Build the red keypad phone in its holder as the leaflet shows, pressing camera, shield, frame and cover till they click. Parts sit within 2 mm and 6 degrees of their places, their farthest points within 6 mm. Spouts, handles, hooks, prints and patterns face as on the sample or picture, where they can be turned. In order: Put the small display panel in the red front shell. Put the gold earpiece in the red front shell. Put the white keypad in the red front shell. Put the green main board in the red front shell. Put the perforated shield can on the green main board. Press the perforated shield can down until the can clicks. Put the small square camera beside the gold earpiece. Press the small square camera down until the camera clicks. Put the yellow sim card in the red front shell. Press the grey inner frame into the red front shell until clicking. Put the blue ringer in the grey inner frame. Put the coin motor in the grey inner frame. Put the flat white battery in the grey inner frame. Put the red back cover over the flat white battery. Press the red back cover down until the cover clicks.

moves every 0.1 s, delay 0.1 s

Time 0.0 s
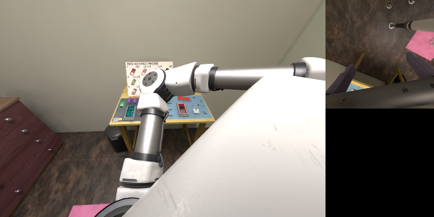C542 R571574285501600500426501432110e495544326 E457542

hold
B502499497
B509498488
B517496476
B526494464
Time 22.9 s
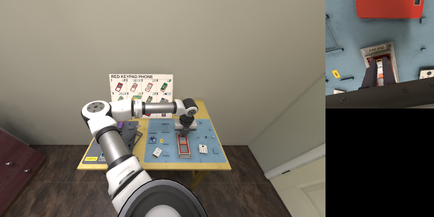C543 R529640342500600501600500500012e442571318 E500543

R500504500
R500503500500500500505
hold
hold
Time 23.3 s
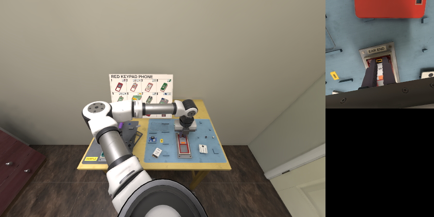C543 R529641342500600501600500500012e442571318 E500543

hold
hold
hold
R500498500
R500496500
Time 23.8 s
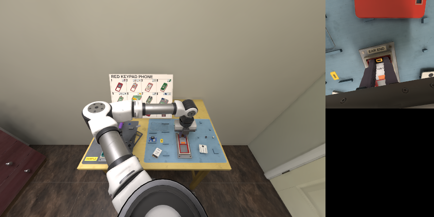C543 R529641342500600501600500500017e442571318 E500543

R501490499
R503485497500501500534
R512484491500502500500
R523486484499504500500
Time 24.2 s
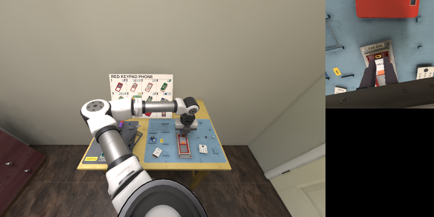C543 R530636341500600501600500499019e442569318 E500543

R536493476499506500500
R544501470500507500500
R544506469500507500500e540506524
R538507473499506500500
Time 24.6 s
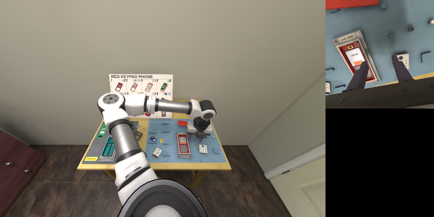C543 R546634330500600501599500490051e453567325 E500543

R524506482499504500500
R512503491500502499500
R505501497
hold
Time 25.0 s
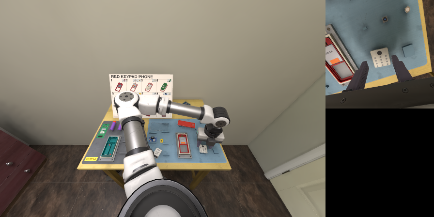C543 R555636323501600500599499485051e465569331 E500543

hold
hold
R500502499
R500504499
R500506499
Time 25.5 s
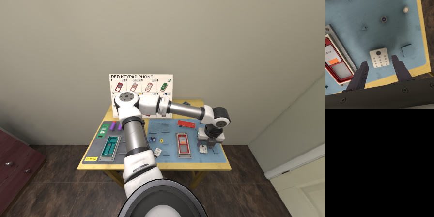C543 R555637323501600500599499485051e465570331 E500543

R500506500
R500508500
R500509500
R500508500
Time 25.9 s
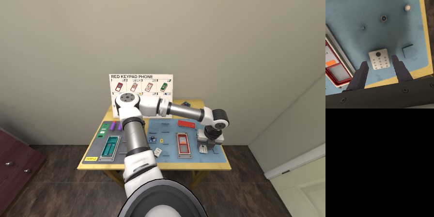C543 R555640323501600500599499485051e465571331 E500543

R500505500
hold
hold
R500500500500500501488
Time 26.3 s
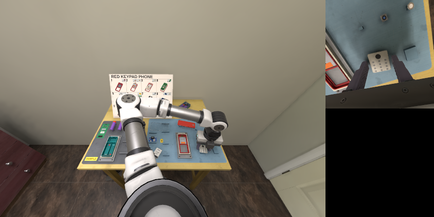C543 R556642323501600500599499485051e466572331 E500543

hold
R500500500500500500500
hold
hold
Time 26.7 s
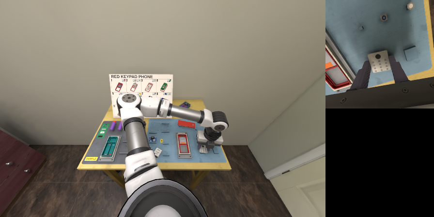C543 R556642323500600500599500485041e466572332 E500543

hold
R500498500
R499495500
R497490500
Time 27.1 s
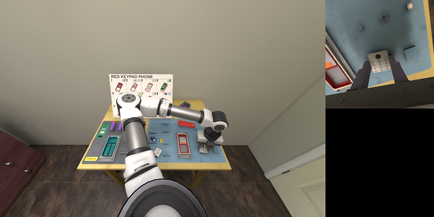C543 R556641323501600500599499485041e466572332 E500543

R493485500500499500500
R483483501500497500500
R472485501500495500500
R463494500500494500500
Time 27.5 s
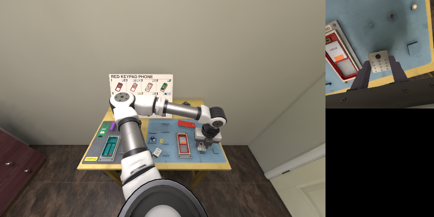C543 R550635323501600500599499488041e461569329 E500543

R459503500500494500500
R461509501500494500500
R467510501500494500500e469507477
R478508500
